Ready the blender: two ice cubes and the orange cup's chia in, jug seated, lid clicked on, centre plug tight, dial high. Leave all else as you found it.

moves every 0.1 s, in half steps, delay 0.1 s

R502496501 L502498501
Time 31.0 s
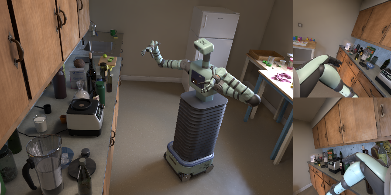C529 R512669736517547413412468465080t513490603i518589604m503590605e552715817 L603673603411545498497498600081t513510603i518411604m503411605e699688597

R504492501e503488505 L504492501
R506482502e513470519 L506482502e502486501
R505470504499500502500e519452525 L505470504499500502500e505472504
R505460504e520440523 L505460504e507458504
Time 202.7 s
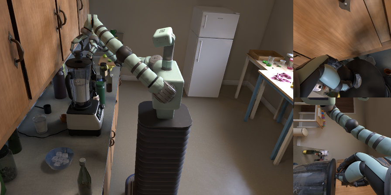C529 R414626592456564437552461424003t513531604i518547605m504547605e456658667 L403616578500600500574500568035t513484604i517437605m503436605e474605552

Lt500492499i500506499m501503499
hold
Li499505499
Lt501490498i499506499
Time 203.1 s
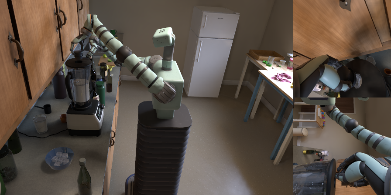C529 R414626592456564437552461424003t513531604i518547605m504547605e456658667 L403616577500600500574500568035t513484604i518437605m504436605e474605552

Lt501489498
Lt501488498i500507499m500504499
Lt501487498i500508499
Lm500505499
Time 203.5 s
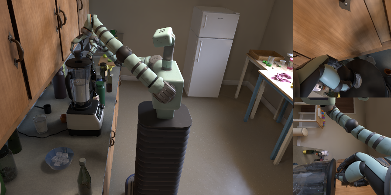C529 R414626592456564437552461424003t513531604i518547605m504547605e456658667 L403616577500600500574500568035t513484604i518437605m504436605e474605552

Lt501488498
Lt501490498m500504499
Lt500491499i499507499
Lt500492499i499506499
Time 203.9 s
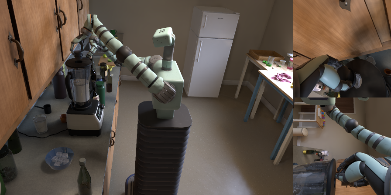C529 R414626592456564437552461424003t513531604i518547605m504547605e456658667 L403616577500600500574500568035t513484604i518437605m504436605e474605552

hold
Lm500503500
hold
Li500505499
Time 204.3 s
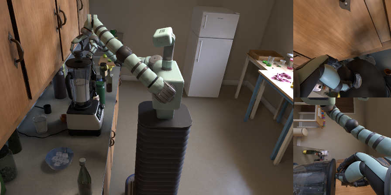C529 R414626592456564437552461424003t513531604i518547605m504547605e456658667 L403616577500600500574500568035t513484604i517437605m504436605e474605552

Lt500493499
hold
hold
hold
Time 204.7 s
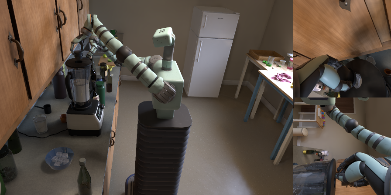C529 R414626592456564437552461424003t513531604i518547605m504547605e456658667 L403616577500600500574500568035t513484604i518437605m503436606e474605552

hold
hold
hold
hold
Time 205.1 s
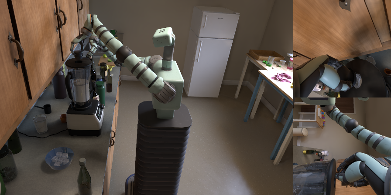C529 R414626592456564437552461424003t513531604i518547605m504547605e456658667 L403616577500600500574500568035t513484604i518437605m503436606e474605552

hold
hold
hold
hold
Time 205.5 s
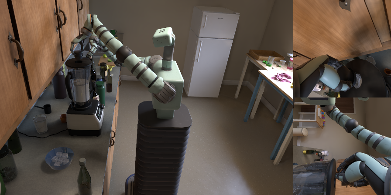C529 R414626592456564437552461424003t513531604i518547605m504547605e456658667 L403616577500600500574500568035t513484604i518437605m503436606e474605552

hold
hold
hold
hold
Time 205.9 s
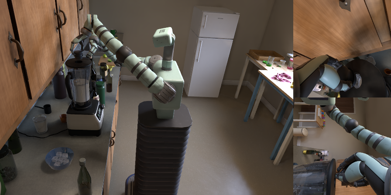C529 R414626592456564437552461424003t513531604i518547605m504547605e456658667 L403616577500600500574500568035t513484604i518437605m503436606e474605552

hold
hold
hold
hold
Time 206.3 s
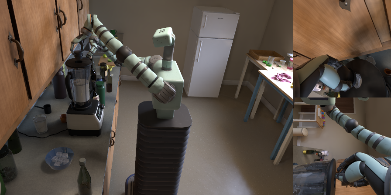C529 R414626592456564437552461424003t513531604i518547605m504547605e456658667 L403616577500600500574500568035t513484604i518437605m503436606e474605552

hold
hold
hold
hold
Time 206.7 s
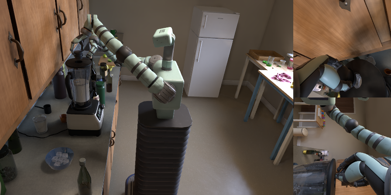C529 R414626592456564437552461424003t513531604i518547605m504547605e456658667 L403616577500600500574500568035t513484604i518437605m503436606e474605552

hold
hold
hold
hold
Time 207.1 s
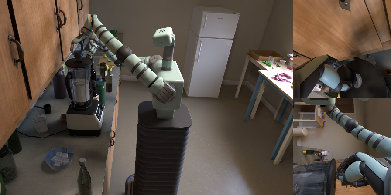C529 R414626592456564437552461424003t513531604i518547605m504547605e456658667 L403616577500600500574500568035t513484604i518437605m503436606e474605552

hold
hold
hold
hold
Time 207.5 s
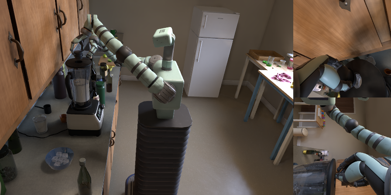C529 R414626592456564437552461424003t513531604i518547605m504547605e456658667 L403616577500600500574500568035t513484604i518437605m503436606e474605552

hold
hold
hold
hold
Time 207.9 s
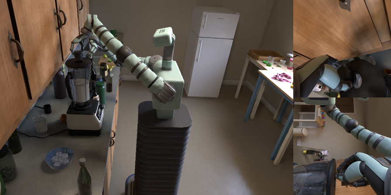C529 R414626592456564437552461424003t513531604i518547605m504547605e456658667 L403616577500600500574500568035t513484604i518437605m503436606e474605552

hold
hold
hold
hold
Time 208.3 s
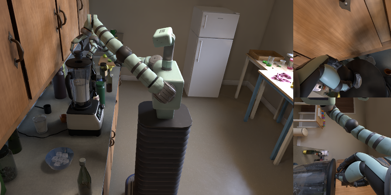C529 R414626592456564437552461424003t513531604i518547605m504547605e456658667 L403616577500600500574500568035t513484604i518437605m503436606e474605552

hold
hold
hold
hold
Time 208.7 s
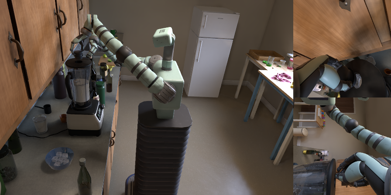C529 R414626592456564437552461424003t513531604i518547605m504547605e456658667 L403616577500600500574500568035t513484604i518437605m503436606e474605552

hold
hold
hold
hold
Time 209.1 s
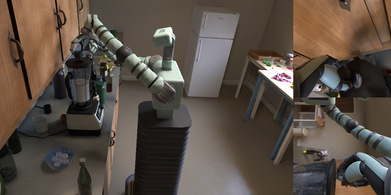C529 R414626592456564437552461424003t513531604i518547605m504547605e456658667 L403616577500600500574500568035t513484604i518437605m503436606e474605552

hold
hold
hold
hold
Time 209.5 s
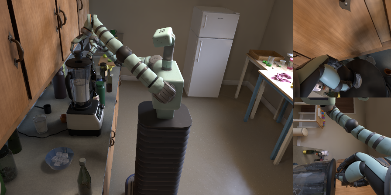C529 R414626592456564437552461424003t513531604i518547605m504547605e456658667 L403616577500600500574500568035t513484604i518437605m503436606e474605552

hold
hold
hold
hold
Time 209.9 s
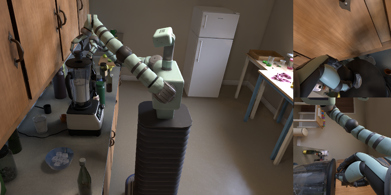C529 R414626592456564437552461424003t513531604i518547605m504547605e456658667 L403616577500600500574500568035t513484604i518437605m503436606e474605552

hold
hold
hold
hold
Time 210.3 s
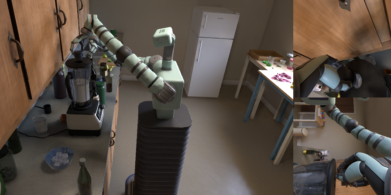C529 R414626592456564437552461424003t513531604i518547605m504547605e456658667 L403616577500600500574500568035t513484604i518437605m503436606e474605552

hold
hold
hold
hold
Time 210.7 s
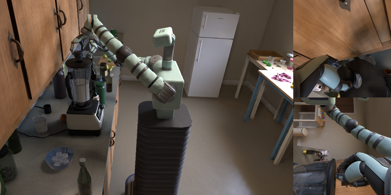C529 R414626592456564437552461424003t513531604i518547605m504547605e456658667 L403616577500600500574500568035t513484604i518437605m503436606e474605552

hold
hold
hold
hold
